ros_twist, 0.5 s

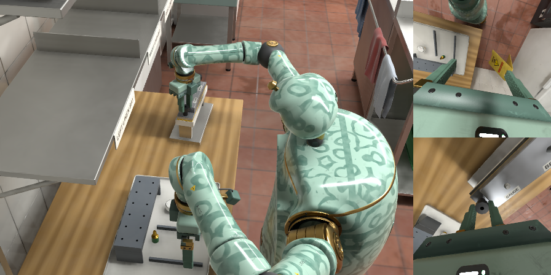R 445 -489 165, 0 0 -100, -59 -80 0, 28. L 323 230 352, 0 1 -100, 0 100 1, 110. Base. Camera 233 870 1221, 7 -75 -66, -99 -11 2

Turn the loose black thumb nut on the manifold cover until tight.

right_twist: {linear: {x: 0.000, y: 0.000, z: -0.001}, angular: {x: -0.01, y: 0.02, z: -2.02}}
right_gripper: {position: 0.016}
left_twist: {linear: {x: 0.000, y: 0.000, z: 0.000}, angular: {x: 0.00, y: 0.00, z: 0.00}}
left_gripper: {position: 0.110}
cmd_vel: {linear: {x: 0.000, y: 0.000}, angular: {z: 0.000}}
